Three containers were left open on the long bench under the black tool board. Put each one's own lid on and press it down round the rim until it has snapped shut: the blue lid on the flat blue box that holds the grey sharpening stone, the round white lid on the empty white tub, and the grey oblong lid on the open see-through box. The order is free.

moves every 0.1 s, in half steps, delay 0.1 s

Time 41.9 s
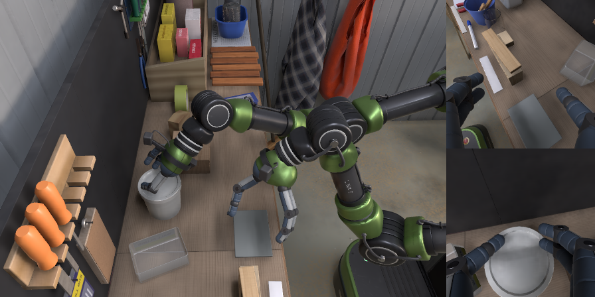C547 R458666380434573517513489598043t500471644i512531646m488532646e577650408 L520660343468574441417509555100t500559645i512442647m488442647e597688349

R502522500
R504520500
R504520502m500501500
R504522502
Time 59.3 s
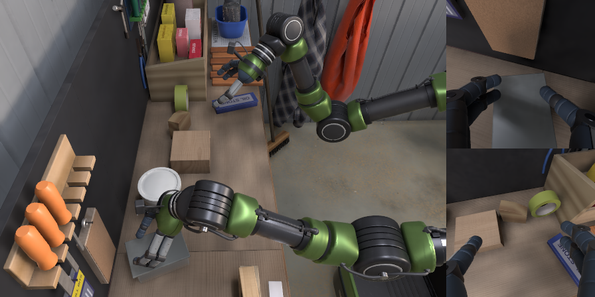C547 R501653448431570517516492598109t500436646i512562647m488563647e589684447 L457677338439575475475512596053t500535645i512466646m488465646e578659329

L486508489496496502500t500496500i500503500m500503500
L494514494t500504501i500498500m500499500
L500520498
L502522500
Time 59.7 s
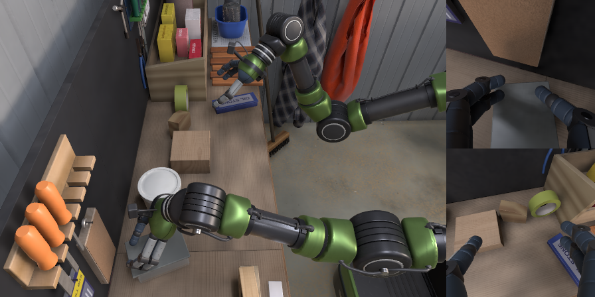C547 R501653448431570517516492598109t500436646i512562647m488563647e589684447 L455679337439574472473513595044t500531645i512470646m488469646e578656329

L504520500
L504522498
L504514498t500504501
L504504498
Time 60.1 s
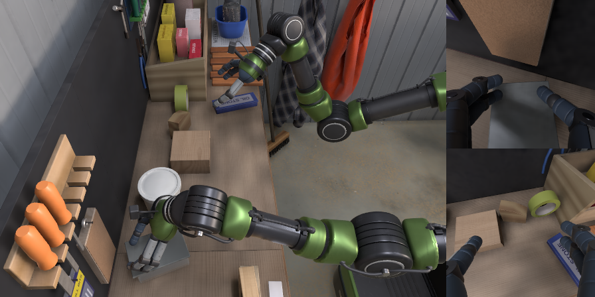C547 R502652448431570517516492598109t500436646i512562647m488563647e589684447 L455680337438573473472512595047t500531645i512467646m488468646e578658329

L504492498t500505501
L506484500t500505501
L524482509t500505501
L545484518t500502500
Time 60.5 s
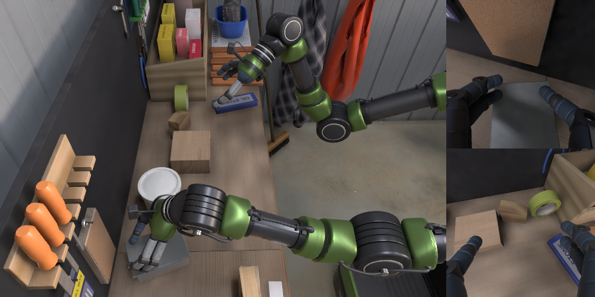C547 R501653448431571517516492598109t500436646i512562647m488563647e589684447 L455678337439574472473513595051t500536646i512467646m488468646e578658329

L565492525t500499500
L571496527
L573498529t500498500
L571500529
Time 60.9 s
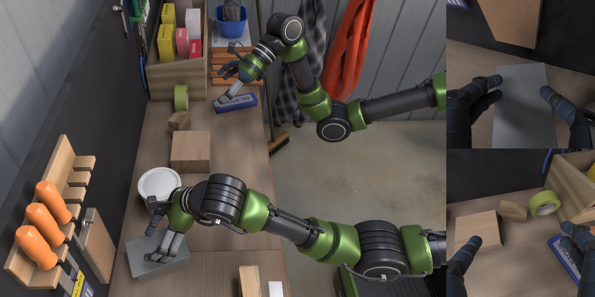C547 R501653448431570517516492598109t500436646i512562647m488563647e589684447 L467677342439574472473513595051t500535646i512467646m488468646e583672331

L563506525
L549514520
L530522511
L514524503
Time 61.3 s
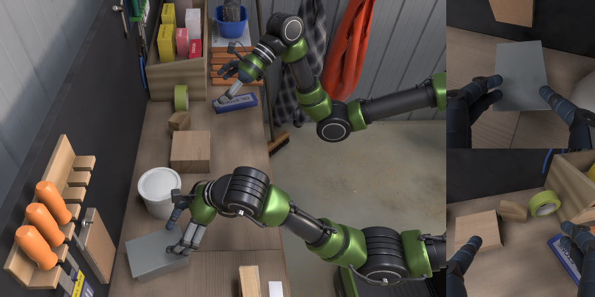C547 R501653448431570517516492598109t500436646i512562647m488563647e589684447 L476679346439574472473513595050t500535646i512467646m488468646e588680333

L504522500
L502522498
L502516498
L502504496t500501500
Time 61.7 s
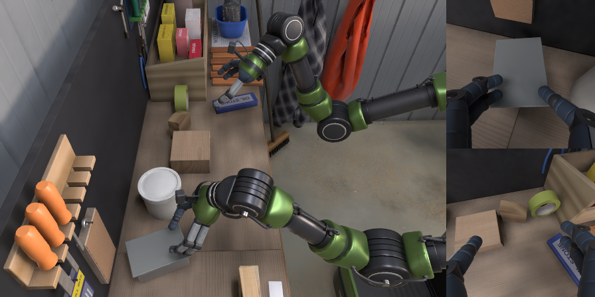C547 R502653448431570517516492598109t500436646i512562647m488563647e589684447 L476680346437573473472512595049t500533645i512467646m488468646e589682333

L502494496498502494500
L502484498
L504484498
L504486498
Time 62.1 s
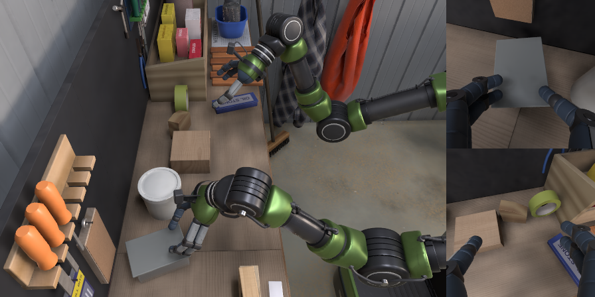C547 R501653448431571517516492598109t500436646i512562647m488563647e589684447 L476678346439574473473513595049t500534645i512467646m488468646e588680333

hold
hold
hold
L496498496t500504500i500495500m500495500
L492498494502498502500t500513500i500487500m500486500
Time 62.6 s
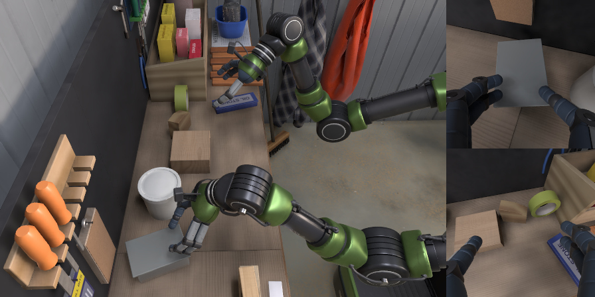C547 R501653448431570517516492598109t500436646i512562647m488563647e589684447 L476678346439575473473513595050t500534645i512467646m488468646e588679333

L488498492t500521500i500479500m500479500
L486500493t500521500i500479500m500478500
L486500491502500500500i500485500m500485500
L486500491
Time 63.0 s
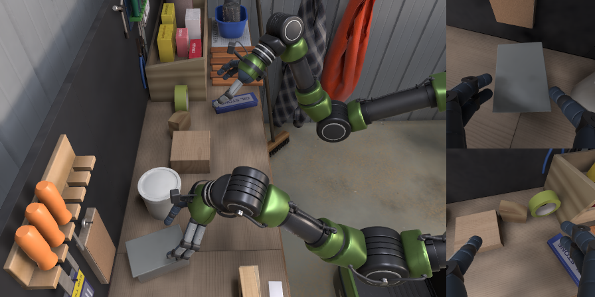C547 R501653448431570517516492598109t500436646i512562647m488563647e589684447 L474678345439574473472512595091t500555646i512447647m488447647e586678333

L488500491502498502500t500503500
L488500492502498502500
L488500492
L486498493502500502500
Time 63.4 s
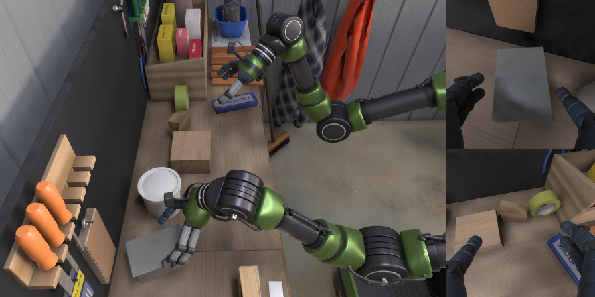C547 R501653448431570517516492598109t500436646i512562647m488563647e589684447 L471678343439575473472511595100t500559646i512442647m488442647e585676332

L486500493
L486500491502498502500
L486500491
L488500491502498500500
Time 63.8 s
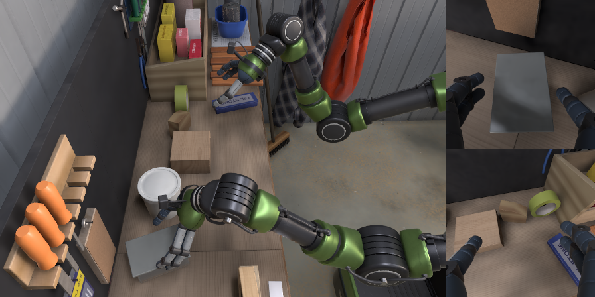C547 R501653448431570517516492598109t500436646i512562647m488563647e589684447 L468678342439574474471510595100t500559646i512442647m488442647e584674331

L488498492502500500500
L490500492
L494506494502500502500
L498516496
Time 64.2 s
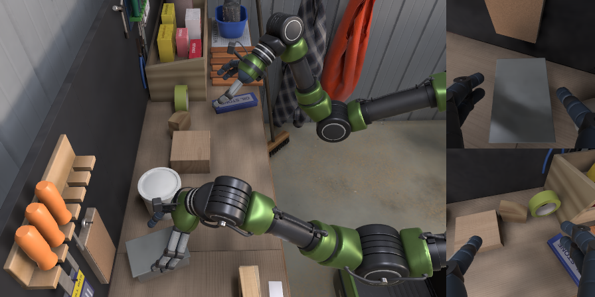C547 R501653448431570517516492598109t500436646i512562647m488563647e589684447 L465679341439575474471509595100t500559646i512442647m488442647e583672330

L502520500
L502522500
hold
hold
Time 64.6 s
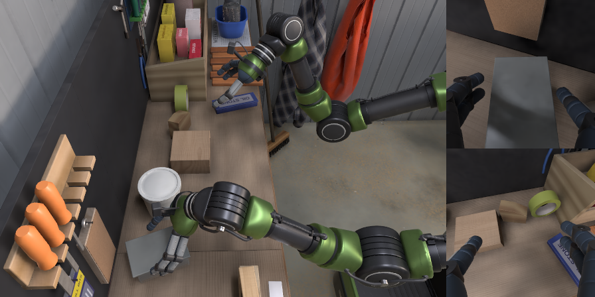C547 R501653448431570517516492598109t500436646i512562647m488563647e589684447 L465682341438574474470508595100t500559646i512442647m488442647e584674330

hold
hold
Lt500492500i500508500m500508500
Lt500488500i500512500m500512500
Lt500488500i500512500m500512500
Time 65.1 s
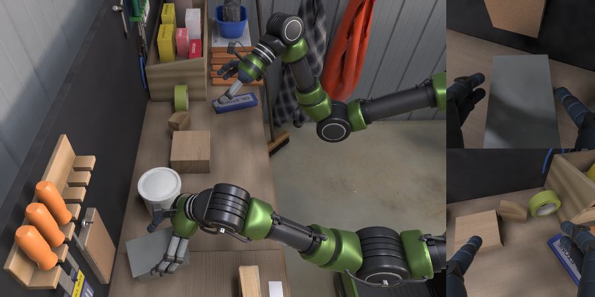C547 R501653448431570517516492598109t500436646i512562647m488563647e589684447 L465683341438574474470508595094t500556646i512445647m488445647e584674330

Lt500498500i500502500m500502500
hold
hold
Lt500496500i500501500m500505500
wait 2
Lt500497500
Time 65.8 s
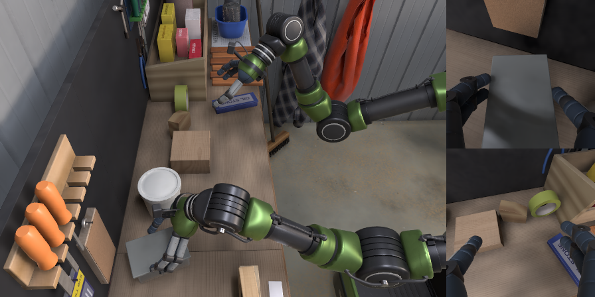C547 R501653448431570517516492598109t500436646i512562647m488563647e589684447 L465683341438574474470508595084t500552645i512452647m488449646e584674330

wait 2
L504496500
L504492500
L502490500
L502488498
L502488498
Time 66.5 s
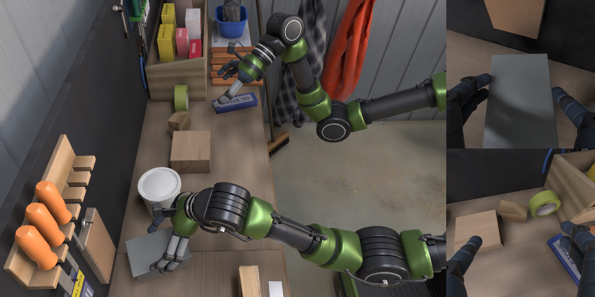C547 R501653448431570517516492598109t500436646i512562647m488563647e589684447 L465682341438574474470508595084t500552645i512452647m488449646e584674330

hold
hold
hold
hold
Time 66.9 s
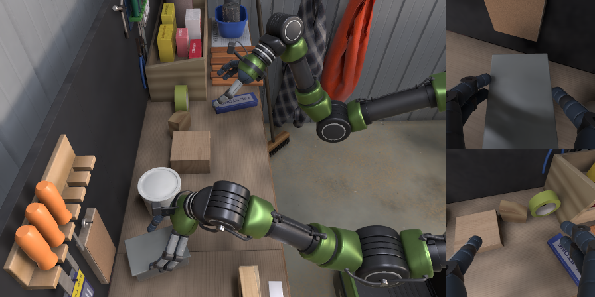C547 R501653448431570517516492598109t500436646i512562647m488563647e589684447 L465681341438574474470508595084t500552645i512452647m488449646e584673330

hold
hold
hold
L504502500
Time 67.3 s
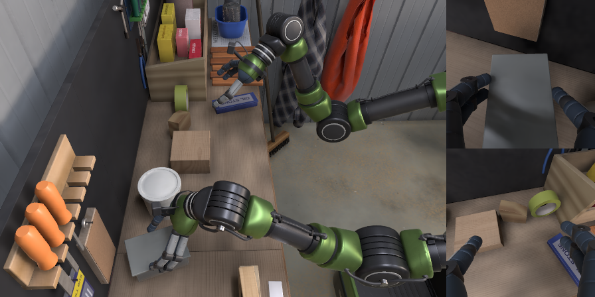C547 R501653448431570517516492598109t500436646i512562647m488563647e589684447 L465681341438574474470508595084t500552645i512452647m488449646e584673330

L504506500
L502508500
L502508500
L502506498
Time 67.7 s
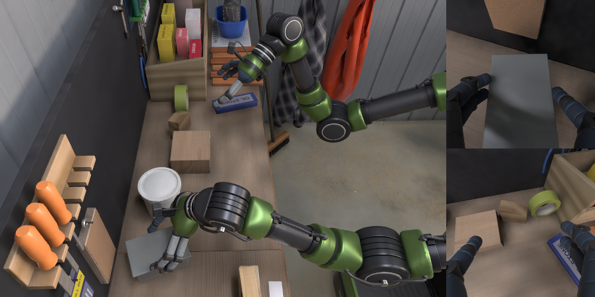C547 R501653448431570517516492598109t500436646i512562647m488563647e589684447 L465682341438574474470508595084t500552645i512452647m488449646e584674330

hold
L502500498
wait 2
Lt500499500m500502500
Lt500501500m500501500
Lt500502500i500498500m500499500
Lt500503500i500497500m500497500
Lt500504500i500495500m500496500
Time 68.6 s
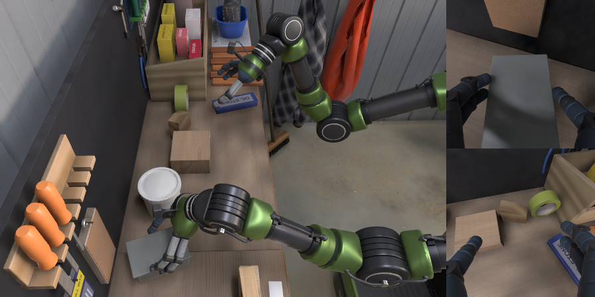C547 R501653448431570517516492598109t500436646i512562647m488563647e589684447 L465683341438574474470508595087t500554645i512451647m488447646e584674330

Lt500507500i500490500m500492500
Lt500515500i500483500m500485500
Lt500513500i500484500m500488500
Lm500492500
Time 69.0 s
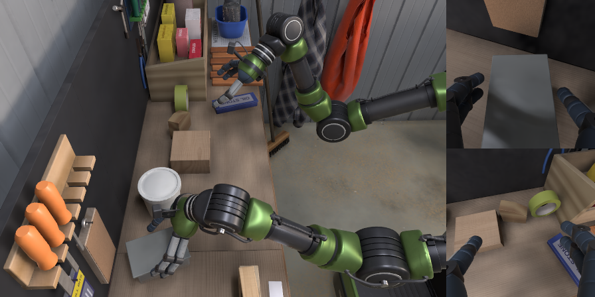C547 R501653448431570517516492598109t500436646i512562647m488563647e589684447 L465683341438574474470508595109t500564646i512439647m488437647e584674330

hold
Li500499500
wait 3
L504490500
L504474500
L510450502
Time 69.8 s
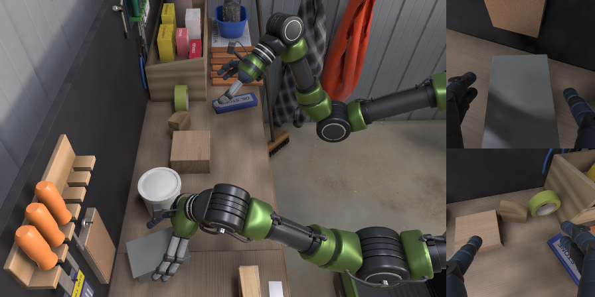C547 R501653448431570517516492598109t500436646i512562647m488563647e589684447 L465682341438574474470508595121t500570645i512432647m488432646e584673330

L522428503
L536414505
L550406506
L568408509
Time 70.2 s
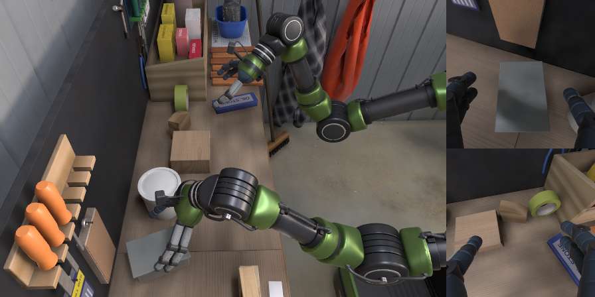C547 R501653448431570517516492598109t500436646i512562647m488563647e589684447 L469670342438574474470508595121t500570645i512432647m488432646e583671331

L587416512
L603426516
L613434517
L609442518
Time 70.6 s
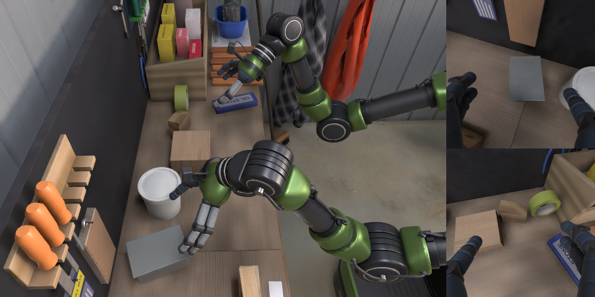C547 R501653448431570517516492598109t500436646i512562647m488563647e589684447 L484656344438574475471508595121t500570645i512432647m488432646e584673332

L595452514
L568466509
hold
L514494501
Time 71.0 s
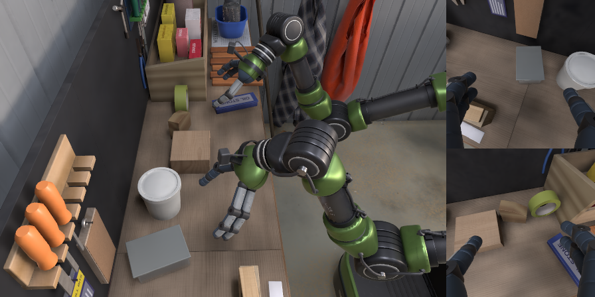C547 R501653448431570517516492598109t500436646i512562647m488563647e589684447 L500648346438574475471508595121t500570645i512432647m488432646e586677336

hold
hold
hold
hold
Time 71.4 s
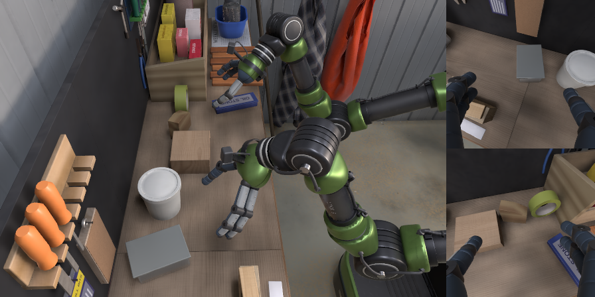C547 R501653448431570517516492598109t500436646i512562647m488563647e589684447 L500648347438574474470508595121t500570645i512432647m488432646e586677336

hold
hold
hold
hold
